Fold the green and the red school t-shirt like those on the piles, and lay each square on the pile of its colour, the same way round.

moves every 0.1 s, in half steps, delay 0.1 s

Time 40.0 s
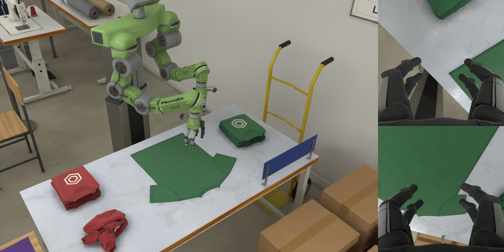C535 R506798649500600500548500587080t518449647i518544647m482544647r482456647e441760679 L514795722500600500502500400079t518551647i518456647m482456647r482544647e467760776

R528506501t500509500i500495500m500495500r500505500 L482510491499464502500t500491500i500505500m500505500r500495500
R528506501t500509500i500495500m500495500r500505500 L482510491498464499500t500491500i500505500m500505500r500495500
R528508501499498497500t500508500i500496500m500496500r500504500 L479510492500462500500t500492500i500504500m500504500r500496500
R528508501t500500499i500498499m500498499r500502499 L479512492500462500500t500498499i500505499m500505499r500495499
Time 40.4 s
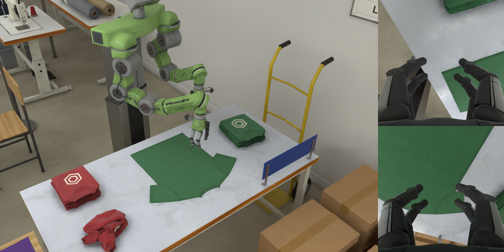C535 R512800648499600500548500588063t518458647i518537647m482537647r482463647e445760678 L511797720500600500525500403062t518541647i518463647m482463647r482537647e467762777

R525508501500498500500t500509498i500485497m500485497r500515497 L481512493500464500500t500487498i500521495m500521495r500479495
R525508501500498500500t500503500i500498500m500498500r500502500 L482512491500464500500t500496500i500501500m500501500r500499500
R527508503t500505500 L482512491500464500500t500491499i500509498m500509498r500491498
R528508501498498499500 L480512490500464500500t500502501i500490502m500490502r500510502
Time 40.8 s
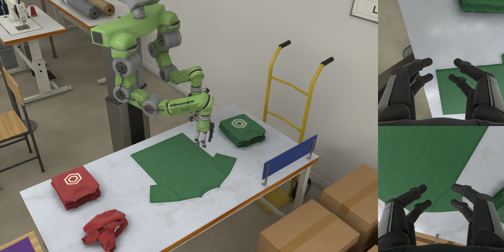C535 R518802649499600500547500589045t518466646i518528646m482528646r482472646e450761676 L507799718500600500550500414038t518531646i518477645m482477645r482523645e466765777

R525508501498496499500i500503500m500503500r500497500 L480512490499462502500
R525510501 L482512491499462502500
R525510501501498498500 L482512491500462500500
R525510501501498498500 L480514490500464500500
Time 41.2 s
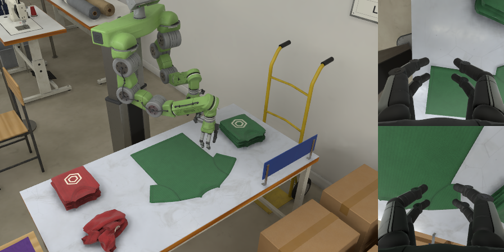C535 R525804649499600500545501589050t518467646i518533647m482533647r482467647e456761675 L503802716500600500574500433049t518533647i518468646m482468646r482532646e467768777

R522508502 L480514490500464500500
R522510502500498500500 L482514491500464500500
R522512502500496500500 L482516491500464500500
R523512500 L480516490498462499500
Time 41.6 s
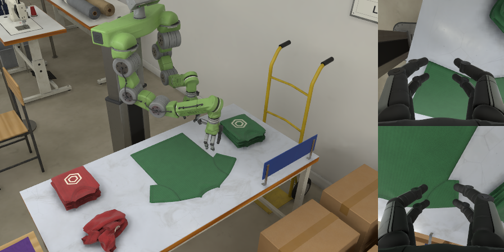C535 R530807649499600500544500590050t518467646i518533646m482533646r482467646e460761674 L500806714500600501589500455049t518533647i518467647m482467647r482533647e467771777

R522514502499498497500 L480516490498462499500e501510503
R522516502499498497500 L482518491499464502500e501506503
R522516502e518486497 L481520493499464502500e501510498
R522516502500498500500 L480518490500462500500e502514497
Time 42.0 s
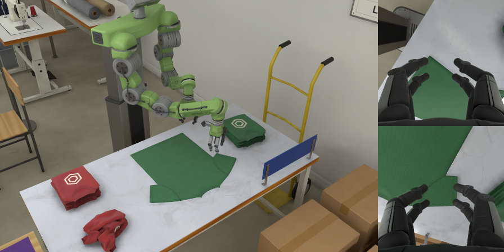C535 R535811649500600500542500591050t518467646i518533646m482533646r482467646e464761674 L496810712500600500598500481049t518533647i518467647m482467647r482533647e467774778

R522516502 L480518490500462500500e500508500
R520520503500496500500e510504499 L482522491500464500500e500510500
R521518501 L482522491500464500500
R521520501 L480522490500462500500e501508498
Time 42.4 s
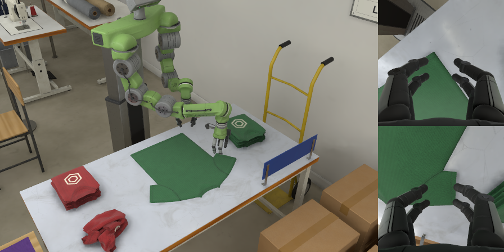C535 R540814649500600500540500592050t518467646i518533646m482533646r482467646e468760673 L492814709500600500600500508049t518533647i518467647m482467647r482533647e467776778

R521520501499498497500e511496497 L481522488500462500500e500506500
R520520503 L483522489498464499500
R520522503500498500500 L482522491497464501500
R521522501500496500500 L480524490499462502500
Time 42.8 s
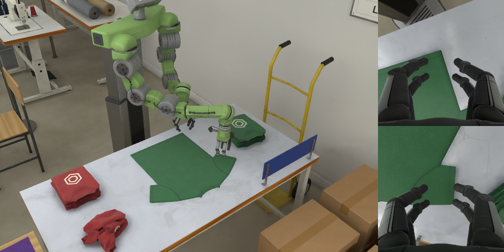C535 R544819650500600500539500592050t518467646i518533646m482533646r482467646e470759673 L489819707500600501595499532049t518533647i518467647m482467647r482533647e468778778

R518522502 L482524491500464500500
R515518502 L485518493500470500500
R511512502 L489512495500478500500e500500500
Re506502499 L492506497e500496500
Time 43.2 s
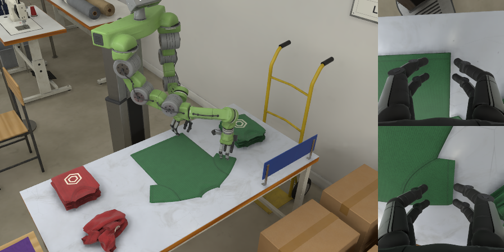C535 R549824650500600500537500593050t518467646i518533646m482533646r482467646e475757672 L486824705500600500583500556049t518533647i518467647m482467647r482533647e468781777

L496502500
R497500501
hold
hold
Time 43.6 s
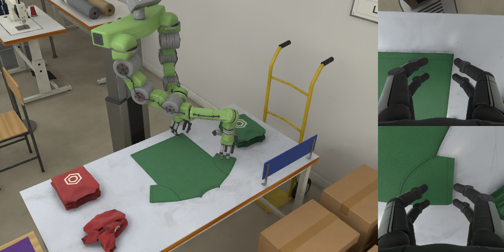C535 R549824650500600500537500593050t518467646i518533646m482533646r482467646e475758672 L485824705500600500581500558049t518533647i518467647m482467647r482533647e468781777

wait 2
R496496502
hold
R497498501
hold
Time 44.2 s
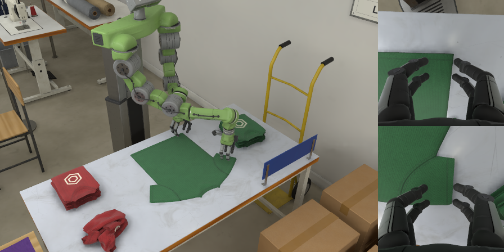C535 R549824650500600500537500593050t518467646i518533646m482533646r482467646e475758672 L485824705500600500581500558049t518533647i518467647m482467647r482533647e468781777

hold
R499502502 L500502500
R499506502500498500500 L499506502498498499500
R497508501 L499510502
R497510501 L499510502
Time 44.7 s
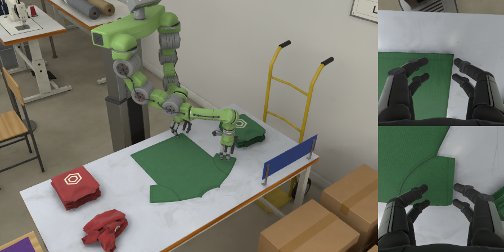C535 R549825650500600500537500593050t518467646i518533646m482533646r482467646e475758672 L485826705500600500581500559049t518533647i518467647m482467647r482533647e468782778

R499510502 L497510501
R499510502 L499510502
R499510502 L500510500
R499510502 L500510500
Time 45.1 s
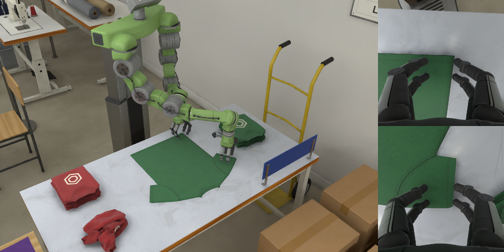C535 R549828650500600500537500593050t518467646i518533646m482533646r482467646e475759672 L485828705500600500581500559049t518533647i518467647m482467647r482533647e468782778

R499510502 L499512502
R498508499 L499510502
R497504501
hold
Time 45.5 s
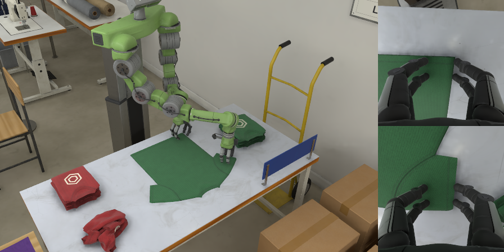C535 R549830650500600500537500593050t518467646i518533646m482533646r482467646e476759672 L485830705500600500581500559050t518533647i518467647m482467647r482533647e468783778

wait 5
L496500502
hold
hold
hold
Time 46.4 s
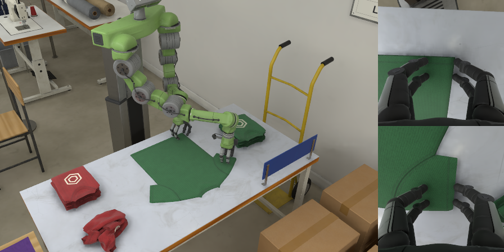C535 R549830650500600500537500593050t518467646i518533646m482533646r482467646e476760672 L485830705500600500581500559050t518533647i518467647m482467647r482533647e468783779

hold
R499502502
R499504502 L499502502
R497506501 L499504502
R497506501
R497506501
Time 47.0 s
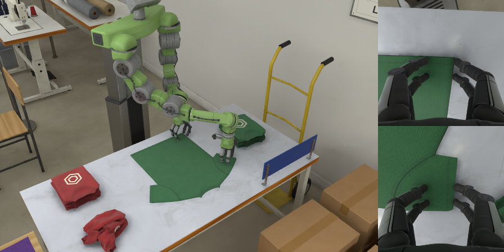C535 R549830650500600500537500593050t518467646i518533646m482533646r482467646e476760672 L485830705500600500581500559049t518533647i518467646m482467646r482533647e468783779

Rr500500501
Rt500500501 L500504500
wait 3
Rt500505500i500496500m500496500r500504500 Lt500495500i500504501m500504500r500496500
R497506498i500495500m500495500r500505500 L497502498m500505500r500495500
